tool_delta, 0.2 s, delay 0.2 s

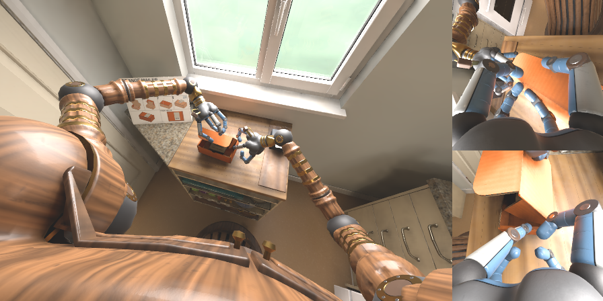R 58 730 495, -71 66 26, 68 53 50, 15, tips 0 0 179, 34 0 132, 0 35 132, -35 0 132. L -37 633 513, 51 64 -58, -79 7 -61, 58, tips 0 52 178, 25 0 170, 0 -26 170, -25 -22 166. Base. Camera 817, 0 84 54, 100 0 0

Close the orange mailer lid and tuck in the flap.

R496507504498499500485t500515491i501500501m500500500r500500500 L498499497489506492486t500481492i500500500m500500499r498522504 B500500500
